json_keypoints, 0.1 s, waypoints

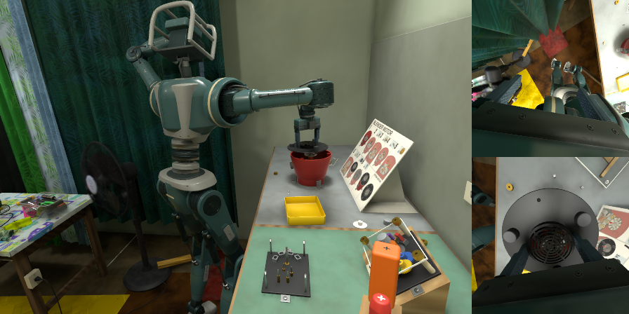R 446 -291 182, 0 0 -100, 90 -43 0, 85. L 246 251 523, 0 0 -100, 0 -100 0, 110. Base. Camera -626 -987 541, 63 71 -30, 73 -68 -8
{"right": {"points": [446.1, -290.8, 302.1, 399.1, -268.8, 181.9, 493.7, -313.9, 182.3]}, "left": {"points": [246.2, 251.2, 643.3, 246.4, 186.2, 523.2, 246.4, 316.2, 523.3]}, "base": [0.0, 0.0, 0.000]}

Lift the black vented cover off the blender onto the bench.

{"right": {"points": [454.6, -264.6, 306.8, 410.1, -242.6, 186.9, 499.0, -285.6, 186.7]}, "left": {"points": [246.7, 251.8, 643.0, 246.8, 186.7, 523.0, 246.8, 316.7, 523.0]}, "base": [0.0, 0.3, 0.001]}
